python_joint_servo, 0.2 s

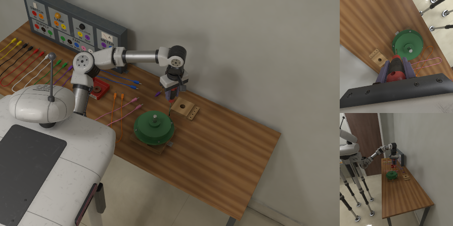R joints -18 117 75 91 62 103 -132, 642 -272 277, 0 0 -100, -79 62 0, 32. Torso joints 553. Base. Camera -461 -525 1569, 61 14 -78, 32 -94 8
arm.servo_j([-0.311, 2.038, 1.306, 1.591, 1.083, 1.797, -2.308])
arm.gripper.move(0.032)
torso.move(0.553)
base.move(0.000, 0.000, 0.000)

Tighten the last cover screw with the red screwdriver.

arm.servo_j([-0.288, 2.057, 1.381, 1.575, 1.074, 1.736, -2.674])
arm.gripper.move(0.001)
torso.move(0.551)
